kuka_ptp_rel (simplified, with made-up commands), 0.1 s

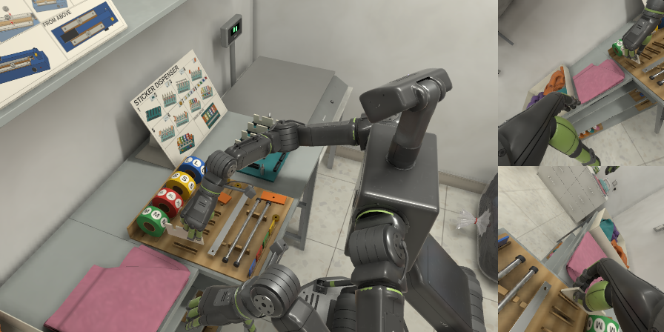R joints 73 0 -68 78 64 -67 -19, 502 163 879, 25 -2 -97, 9 100 0, 1, tips 15 39 125, 24 54 126, 7 55 126, -10 40 61, -21 39 55. L joints 140 107 -100 125 -91 95 -161, 311 440 1019, -1 0 -100, -100 0 1, 96, tips 15 12 123, 21 -106 124, 4 -106 125, -13 -107 122, -28 -104 102. Torso joints 327. Base. Camera 147 783 1792, 23 -70 -68, -95 -31 0

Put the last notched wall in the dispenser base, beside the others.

R: PTP_REL {A1 -0.30, A2 3.49, A3 0.98, A4 4.00, A5 0.93, A6 -1.26, A7 0.20}
R: GRIP(0.0)
R: SET_little({little_x -0.5, little_y -0.5, little_z -1.1})
